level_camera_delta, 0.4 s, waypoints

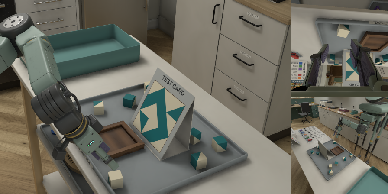R -73 700 812, 44 85 30, -57 0 83, 52. Base. Camera 828, 2 53 85, 100 -4 0

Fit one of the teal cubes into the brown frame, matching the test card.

R498504508503531495500
